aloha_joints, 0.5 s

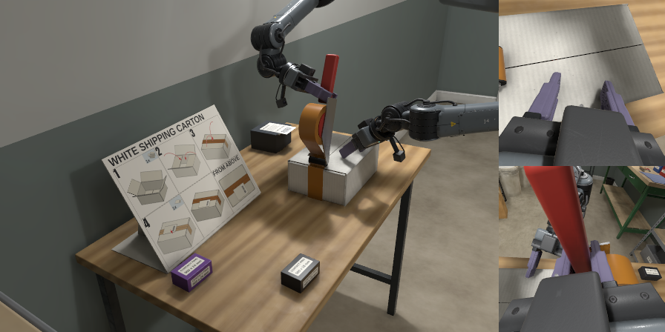R joints 69 29 -96 68 -66 61 -19, 419 -55 299, -57 76 -31, 68 65 35, 26. L joints -9 10 -32 99 -36 -38 1, 333 -70 123, 27 -67 -69, -93 -37 0, 60. Torso joints 601. Camera 840 1016 659, -16 -88 -44, -98 20 -5
[-0.163, 0.183, -0.555, 1.731, -0.624, -0.664, 0.015, 0.63, 1.203, 0.503, -1.668, 1.191, -1.148, 1.058, -0.330, 0.28, 0.601]

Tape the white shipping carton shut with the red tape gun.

[-0.164, 0.183, -0.559, 1.724, -0.617, -0.669, 0.010, 0.63, 1.097, 0.762, -1.597, 1.477, -1.096, 0.968, -0.401, 0.00, 0.600]
